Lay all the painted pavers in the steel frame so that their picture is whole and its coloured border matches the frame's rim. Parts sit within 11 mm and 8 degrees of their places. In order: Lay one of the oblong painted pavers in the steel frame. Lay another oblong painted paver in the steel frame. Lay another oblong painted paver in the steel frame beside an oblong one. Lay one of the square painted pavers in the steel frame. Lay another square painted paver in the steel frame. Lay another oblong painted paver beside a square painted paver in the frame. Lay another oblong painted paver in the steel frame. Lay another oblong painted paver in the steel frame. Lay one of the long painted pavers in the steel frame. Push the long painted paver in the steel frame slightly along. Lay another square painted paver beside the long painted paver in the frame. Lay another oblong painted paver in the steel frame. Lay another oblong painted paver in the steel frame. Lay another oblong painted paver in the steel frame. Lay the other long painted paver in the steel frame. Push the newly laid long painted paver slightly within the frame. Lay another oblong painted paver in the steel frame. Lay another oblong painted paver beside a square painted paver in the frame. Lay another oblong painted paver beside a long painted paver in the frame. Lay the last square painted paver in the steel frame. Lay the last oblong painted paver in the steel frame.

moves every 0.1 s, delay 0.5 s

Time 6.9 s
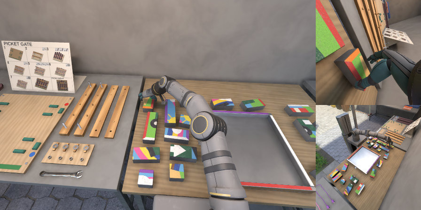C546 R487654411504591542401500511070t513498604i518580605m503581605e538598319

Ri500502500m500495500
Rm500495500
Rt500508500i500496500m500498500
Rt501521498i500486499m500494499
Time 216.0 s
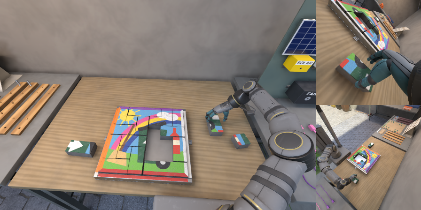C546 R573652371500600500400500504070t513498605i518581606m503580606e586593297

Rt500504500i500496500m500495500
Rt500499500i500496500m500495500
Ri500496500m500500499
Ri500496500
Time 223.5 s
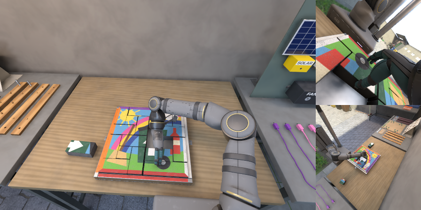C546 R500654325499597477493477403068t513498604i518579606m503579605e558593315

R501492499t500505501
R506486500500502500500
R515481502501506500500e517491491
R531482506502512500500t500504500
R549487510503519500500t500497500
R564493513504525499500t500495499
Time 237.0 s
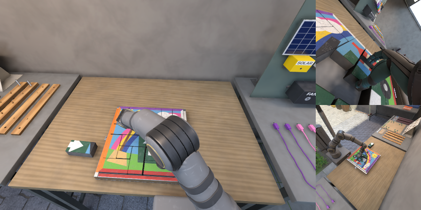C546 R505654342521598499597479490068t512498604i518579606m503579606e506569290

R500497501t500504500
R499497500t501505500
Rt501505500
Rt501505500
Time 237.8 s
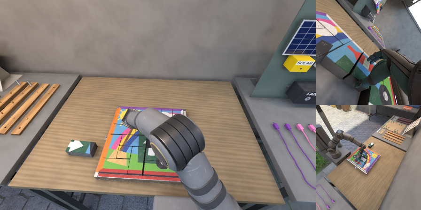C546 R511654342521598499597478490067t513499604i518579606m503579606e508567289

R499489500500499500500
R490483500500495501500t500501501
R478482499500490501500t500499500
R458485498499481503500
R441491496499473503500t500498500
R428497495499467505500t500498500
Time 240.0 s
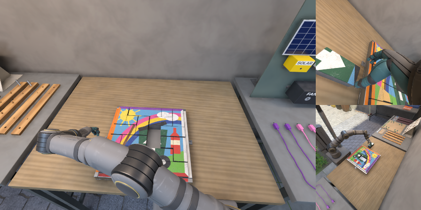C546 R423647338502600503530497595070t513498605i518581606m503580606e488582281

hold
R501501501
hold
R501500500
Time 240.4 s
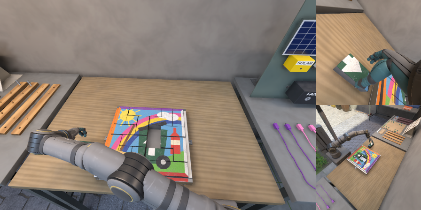C546 R412650338501600500513500599070t513498605i518581606m503580606e484593282

hold
hold
hold
R501503500
R502507500
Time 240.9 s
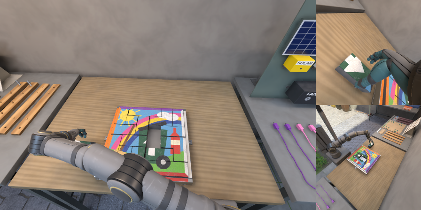C546 R411651338501600500513500599070t513498605i518581606m503580606e483595282

R502513500500499501500
R502516501t500501500i500498500m500498500
R502516501t500504500i500496500m500496500
R501514500m500496500
R501508500i500496500m500495500
Rt500503500i500496500m500495500
Rt500503500i500496500m500495500
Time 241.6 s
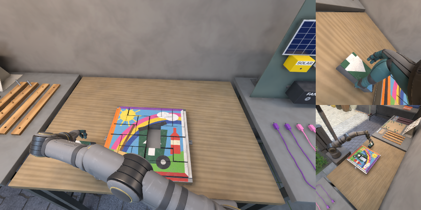C546 R411653338500600500513500599070t513498605i518581606m503580606e483595282

Ri500496500m500500499
Rt499503500i500496500
Ri500501500m500501500
Rt500500499
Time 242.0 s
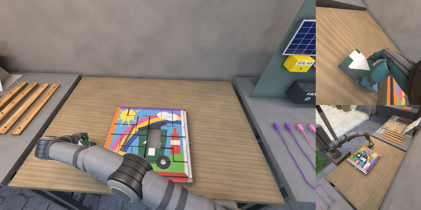C546 R411658338500600500512500599062t513501605i518576606m503576606e483596282

Rt501509500i499493500m500496500
Rt501522498i499484499m500491499
Rt502531495i499478497m500488498
R501493500
R502486500500498500500t502532493i500477496m500487498
R505475501500495500500
R509465502500490500500
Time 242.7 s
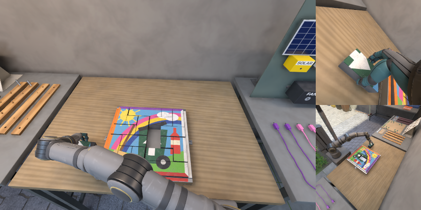C546 R411659338500600500512500599056t513505604i518574606m503574605e483596282

R515460503500483500500i499478497e526452506
R519462504500477500500
R525471504500472500500
R530482504500468500500
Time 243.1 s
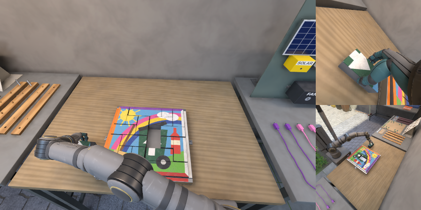C546 R412657338500600500511500599053t513507605i518572605m503572605e483595282

R537491505499465500500
R541495506499464500500
R543497507500466500500
R542497506500469500500
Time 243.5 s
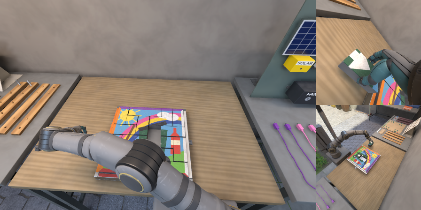C546 R416646339500600500491500600053t513507605i518572605m503572605e490581283

R540498506500472500500
R538497506499475500500
R538498507499477500500
R538497507499479500500
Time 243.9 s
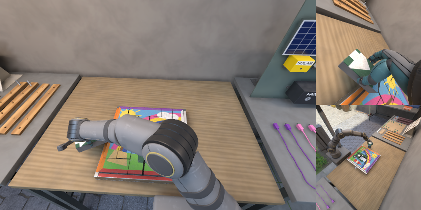C546 R428643340500600500454500589053t513507605i517572605m503572605e505567285

R540497507500480500500
R542497507500480501500
R546497508500479501500t501532493m501488498
R551497509499478500500
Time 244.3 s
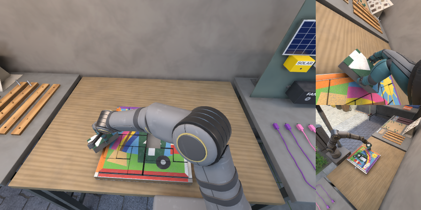C546 R440643342500600500428500569053t513507605i517572605m503572605e519561289

R558497510499478500500e567525518
R564496511499477500500
R571496512500478501500
R573496512500479501500
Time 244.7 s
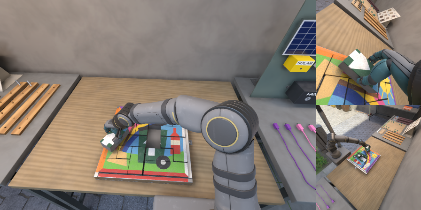C546 R454643344500600500414500551053t513507605i517572605m503572605e534560294

R564498510500483500500
R550499507499487500500
R531502504
R516504502499496500500
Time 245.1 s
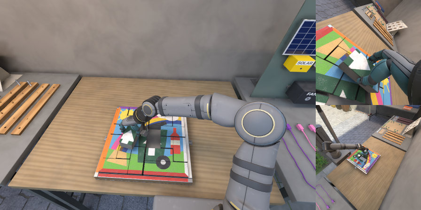C546 R472643347501600500404501527053t512507605i518572605m504572605e555567299

R506504501
hold
hold
hold
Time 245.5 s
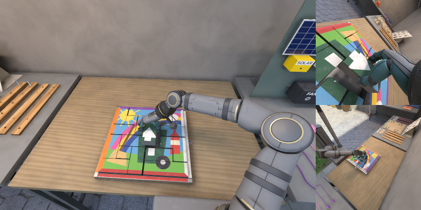C546 R492643350500600500400500509053t512507605i518571605m504572605e572576298

hold
hold
hold
R499501499499501499500
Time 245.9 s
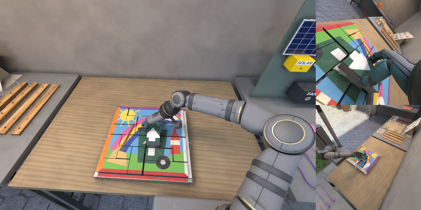C546 R495645350500600500400500506053t512507605i518571605m504572605e575578298

R498504499
R498509499
R500512500
R501513500
R501513500
R501510500
R501507500
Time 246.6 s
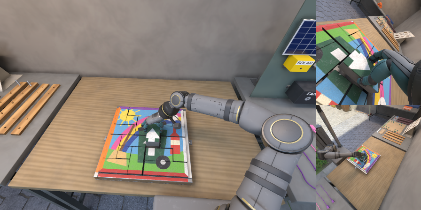C546 R494646350501600499400501507053t512507605i518571605m504572605e574578299

hold
hold
hold
hold
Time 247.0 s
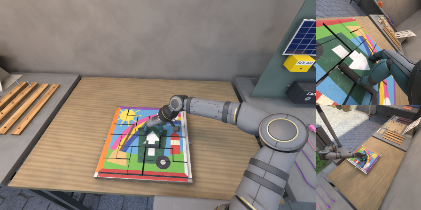C546 R494651350501600499400501507053t512507605i518571605m504572605e574580300

R501499500499500500500t501517498i500489499m500494499
Rt499500500i500499500m500499500
Rt500499500i500501500m500501500
R500497500t500499500i500502500m500502500
R501493501500501500500t501496500i500504500m500504500
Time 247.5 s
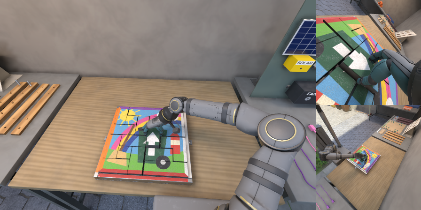C546 R494653350501600499400501507053t512507605i518571605m504572605e574581301

R502487504500503500500t501491500i500510500m500509500
R505475514501509500500t500493500i500508500m500507500
R509465526501517500500t500496500i500504500m500504500
R513456540501526500500
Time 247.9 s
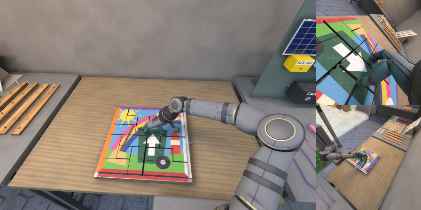C546 R494653350501600498400501507055t512505605i518572605m504572605e574581301

R515452548501531501500
R515452546501529501500t500501500
R512456537501524501500
R508465523501515500500
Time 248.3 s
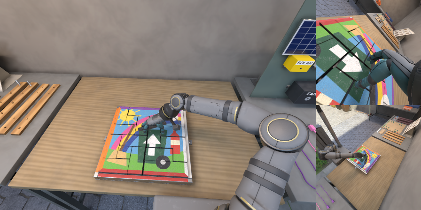C546 R495649352501600498401501510070t513498605i518580606m504580605e574579300

R504476512
R501487504
R500495501500501500500
hold
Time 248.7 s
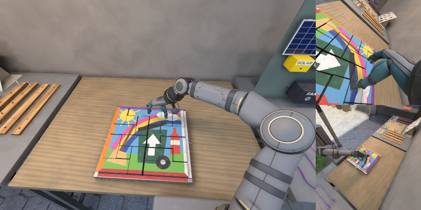C546 R499634366500600499408500540071t512497605i518581606m504581605e569571296

hold
hold
hold
hold
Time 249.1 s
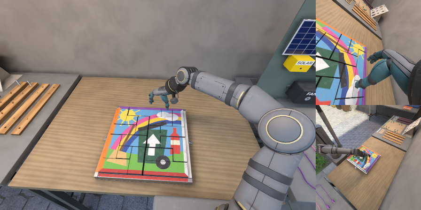C546 R501625372500600500415500552070t512498605i518581606m504581605e566568295

hold
R501499500
hold
hold
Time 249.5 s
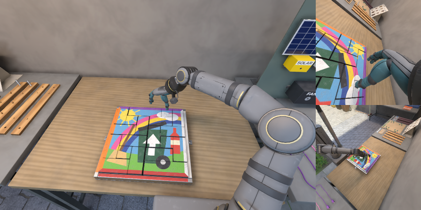C546 R501625372500600500415500553070t512498605i518581606m504581605e566568295

hold
hold
hold
hold
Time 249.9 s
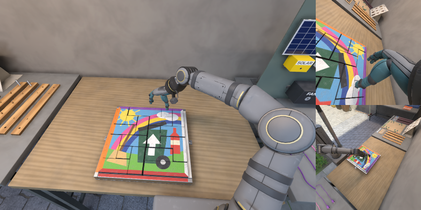C546 R501625372500600500415500552070t512498605i518581606m504581605e566568294

done
